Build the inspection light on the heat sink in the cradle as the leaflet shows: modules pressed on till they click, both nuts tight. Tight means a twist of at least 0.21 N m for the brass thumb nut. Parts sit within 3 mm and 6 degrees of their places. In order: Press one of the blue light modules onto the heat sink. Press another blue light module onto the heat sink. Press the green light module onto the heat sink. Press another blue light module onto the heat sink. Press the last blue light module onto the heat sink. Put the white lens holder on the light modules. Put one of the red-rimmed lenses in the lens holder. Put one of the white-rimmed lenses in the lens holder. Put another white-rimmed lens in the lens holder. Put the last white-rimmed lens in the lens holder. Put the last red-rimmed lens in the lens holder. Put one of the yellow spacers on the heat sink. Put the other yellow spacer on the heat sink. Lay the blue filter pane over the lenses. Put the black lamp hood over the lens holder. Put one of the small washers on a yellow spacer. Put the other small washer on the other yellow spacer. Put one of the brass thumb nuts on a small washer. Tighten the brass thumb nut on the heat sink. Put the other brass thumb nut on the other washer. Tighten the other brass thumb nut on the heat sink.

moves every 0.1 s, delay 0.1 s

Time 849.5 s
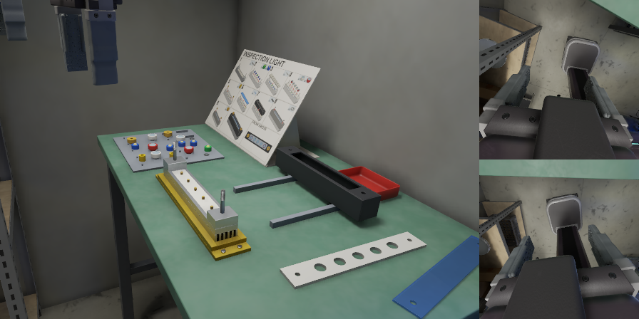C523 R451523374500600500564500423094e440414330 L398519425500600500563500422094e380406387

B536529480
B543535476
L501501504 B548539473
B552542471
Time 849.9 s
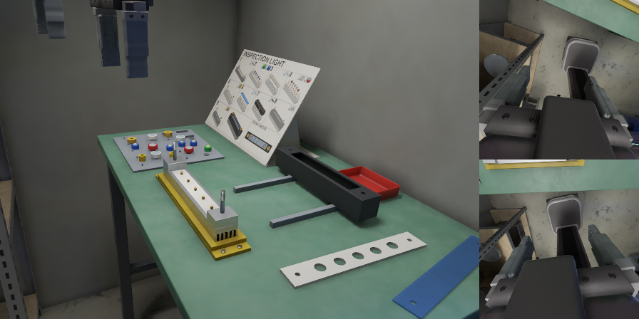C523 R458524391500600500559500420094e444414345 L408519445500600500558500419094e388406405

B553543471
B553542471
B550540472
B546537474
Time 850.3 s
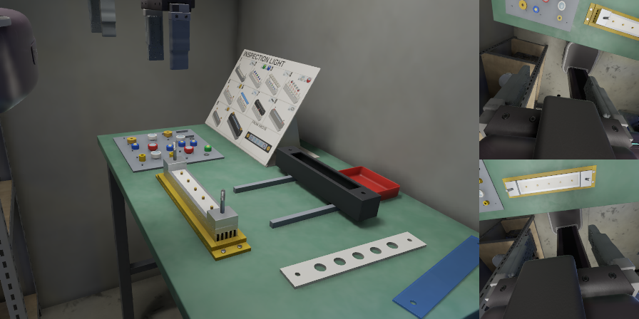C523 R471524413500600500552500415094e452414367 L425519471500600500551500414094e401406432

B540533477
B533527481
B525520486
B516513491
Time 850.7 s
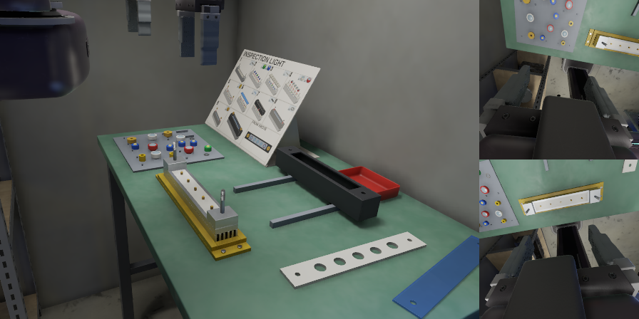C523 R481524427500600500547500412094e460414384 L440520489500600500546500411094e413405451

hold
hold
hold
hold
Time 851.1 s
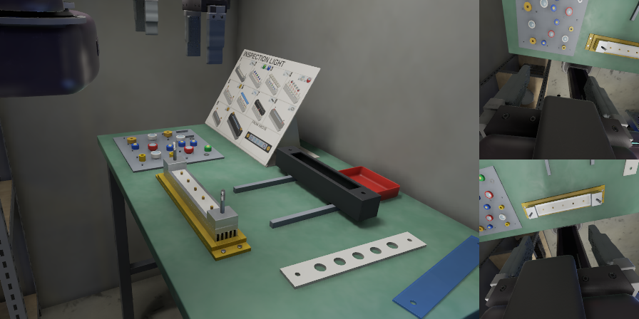C523 R483524429500600500546500411094e462414388 L442519490500600500545500411094e416405456

hold
hold
hold
hold
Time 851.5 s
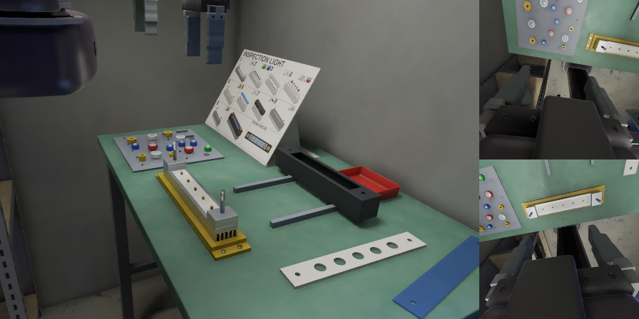C523 R483524429500600500546500411094e462414388 L442519491500600500545500411094e417406457

hold
hold
hold
R500502499 L500502499
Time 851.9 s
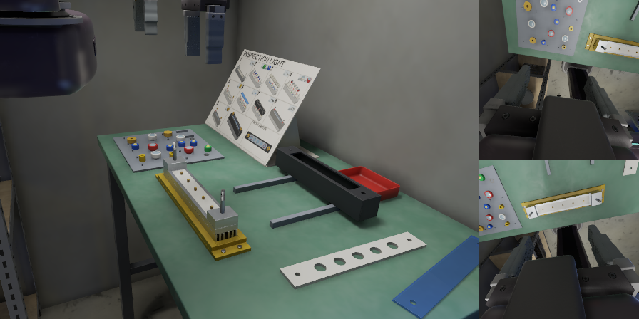C523 R483524429500600500546500411094e462414388 L442519490500600500545500411094e417406456

R500508499e500509500 L500508499e500509500
R500516499e500517499 L500516499e499517499
R499522499e500523500 L499522499e500523500
R499526498e501525503 L499526498e502524503
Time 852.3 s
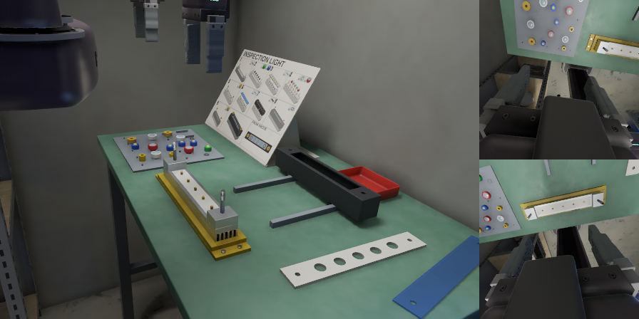C523 R483529429500600500546500411094e462418388 L442524491500600500545500411094e417409457

R499526498e501524503 L499526498e502524503
R500523499e501523501 L500523499e501522501
R500520499e500521499 L500519499e499521499
R500520498e500521499 L499519498e499521499
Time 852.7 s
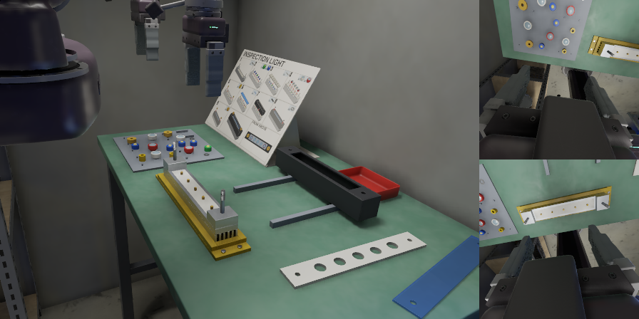C523 R483540429500600500546500411094e463428389 L442535491500600500545500411094e418419458

R499518498e499521499 L499518498e499521499
R499513499e498518496 L499514499e497519496
R499506499 L500506499
hold
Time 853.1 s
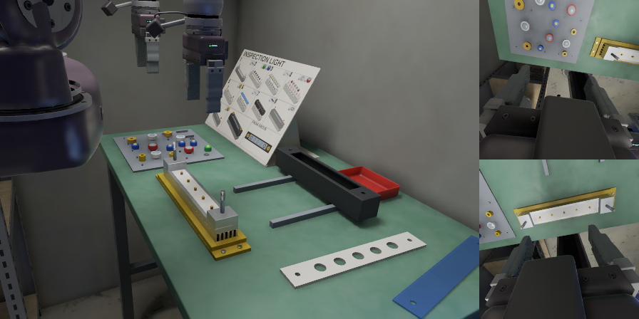C523 R483546429500600500546500411094e462436388 L442542491500600500545500411094e417428457

hold
L499500498
R500500499
R500499498
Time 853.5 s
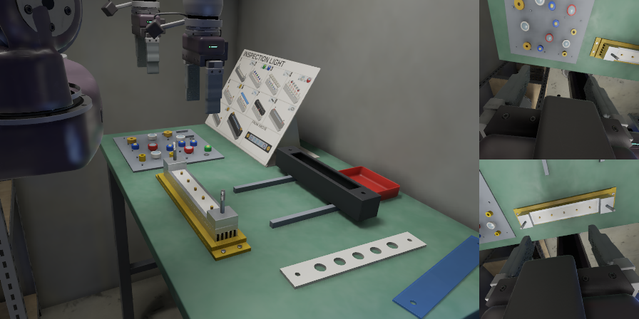C523 R483546429500600500546500411094e462437388 L442542491500600500545500411094e417428457

R503498493500499500500 L499498500500503500500
R507497485 L498497502500506500500
R515495473500497500500 L497496505500511500500
R521492463500496500500 L496495508500515500500
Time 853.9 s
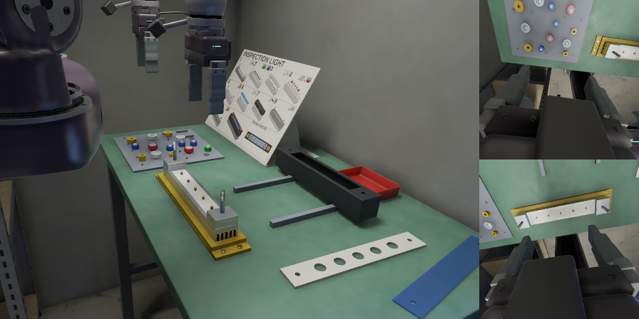C523 R485546425500600500547500412094e463436386 L441541492500600500539500408094e416428457

R525491457500495500500 L495494509501517500500
R526490454500495500500 L495493510501519500500
R526490453499495499500 L495493510500519500500
R526491453499495499500 L494493510500519500500
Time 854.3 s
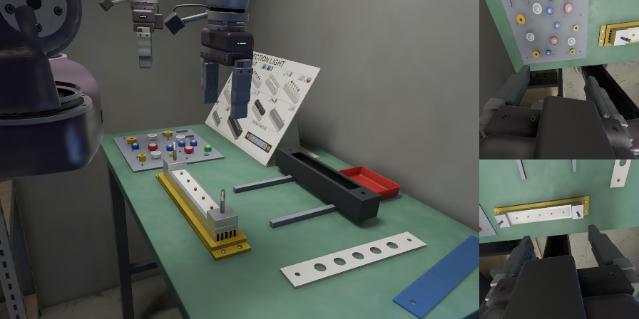C523 R495542408499600501553501415094e465432376 L440539496500600500514500401094e415428458

R527491454499495499500 L494494511501518500500
R527490454499495499500 L495494511501518500500
R527490453499495499500 L495493510500519500500
R527491453499495500500 L495493510500519500500
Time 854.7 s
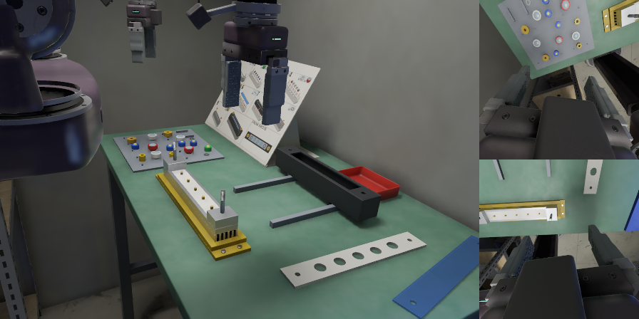C523 R506538389500600501559501420094e467429365 L438537501500600500487500401094e414428459

R527491454499495500500 L494493510500518500500
R527490454498495499500 L494494511501518500500
R526490454498496499500 L495494511501519500500
R525491456499496499500 L495494511501519500500
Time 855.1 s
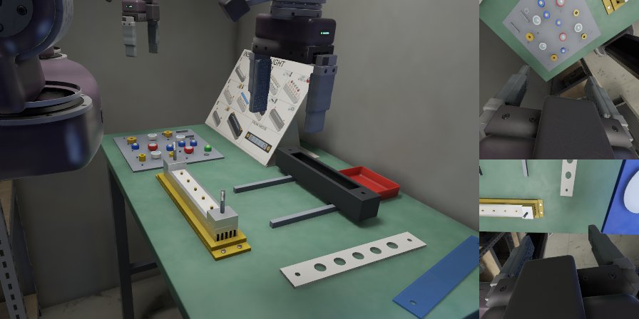C523 R517535370499600501565501424094e469429357 L436534506500600500461500408094e413428460

R522492462499496499500 L495493511500519500500
R519494468499496499500 L494493510500518500500
R513495478 L494493511501518500500
R507497486499499500500 L495494511501518500500
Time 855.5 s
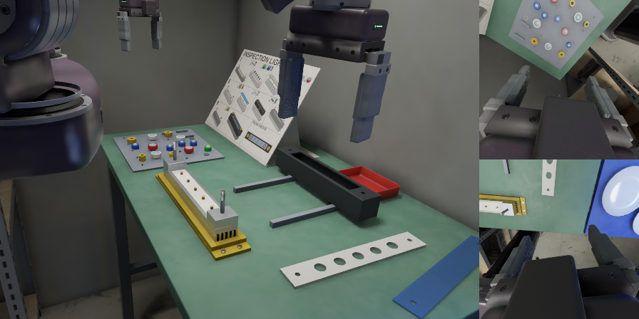C523 R526532356500600501569501428094e473429352 L434532511500600500437500422094e412428462

R503498493 L495495510500516500500
L495496507500513500500
L497497504500509500500
L498497503500505500500
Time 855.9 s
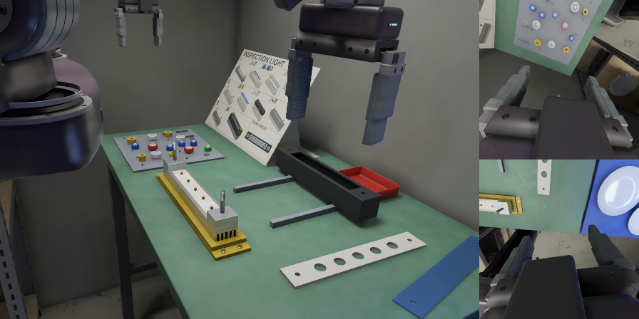C523 R527531353500600501569501428094e474430350 L432530514500600500422500438094e411429463

hold
hold
L499499499501500500500
hold
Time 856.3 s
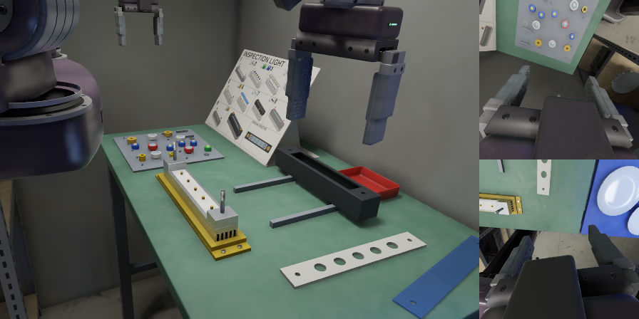C523 R527531353500600500569501428094e474430351 L432530515500600499420500440094e411429464

hold
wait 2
R498499499
L499499499
hold
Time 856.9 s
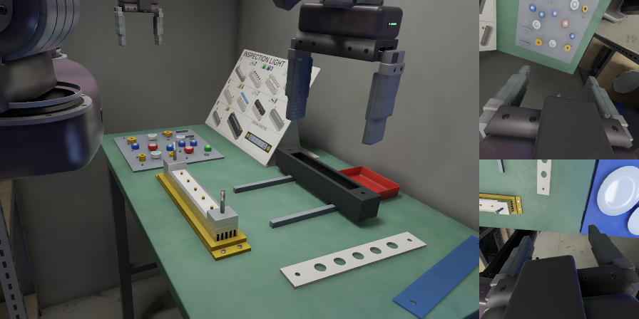C523 R527531353500600500569500428094e474430351 L432530515500600500420500440094e411429464

hold
L502505497
L506514495
L512527491500502500500
L517537489500503500460
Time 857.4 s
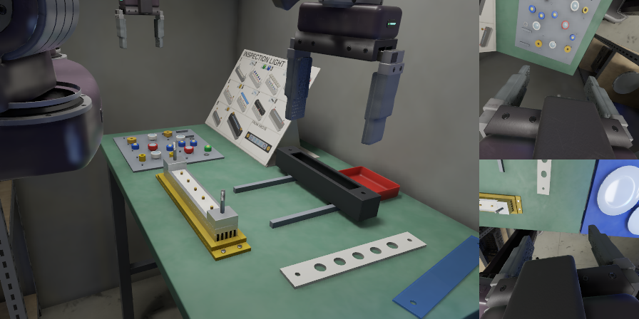C523 R527531353500600500569500428094e474430350 L433532514500600500420500440094e412430465

L521543487500503500460
L522546486500503500461
L522547486500504499500
L521547486500504499500
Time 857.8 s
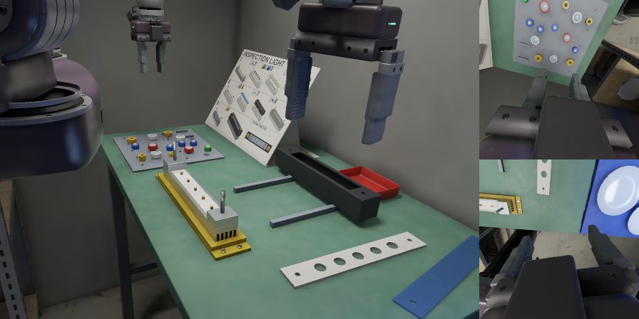C523 R527531353500600500569500428094e474430351 L442550509499600500418499443034e421436472

L519548487501504499500
L517549489501504499500
L513550492500504499500
L508550495500503499500
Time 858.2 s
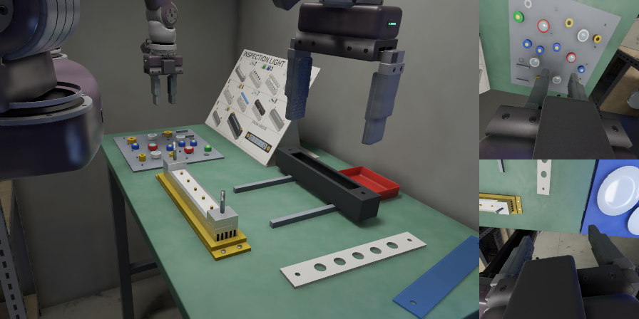C523 R527531353500600500569500428094e474430350 L450570504499600500414499448034e433449479

L504545497501503499500
L501536498501503499500
L500524499
R499499499 L499514500
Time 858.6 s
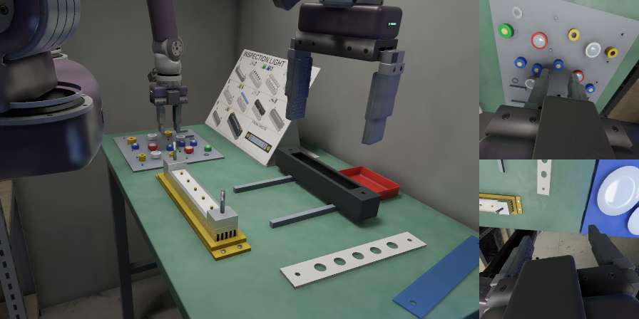C523 R527531353500600500569500428094e474429350 L452587502499600499412499452034e440464486

L500506500
hold
hold
hold
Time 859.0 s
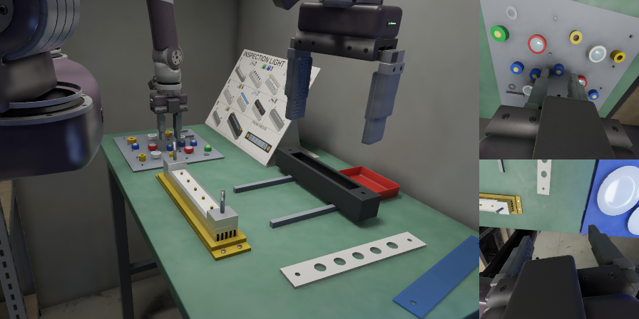C523 R527531353500600500569500428094e474429350 L452593502500600500412500453034e441467487

L499505499
L499510499
L499514500
L500515500
